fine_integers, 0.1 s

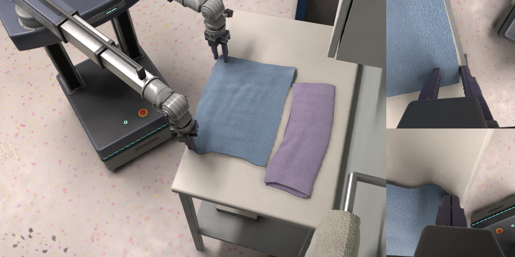R 776 52 815, 7 8 -99, -60 -79 -10, 0. L 520 332 815, 8 4 -100, -86 -50 -9, 30. Camera 1419 -190 2105, -47 19 -86, 51 86 -9
77643,5206,81543,-28881,9738,-575,21,51989,33162,81488,-26546,15298,-756,2974

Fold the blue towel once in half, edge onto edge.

77591,5070,81482,-28904,9752,-568,0,52013,33107,81437,-26549,15300,-753,1055
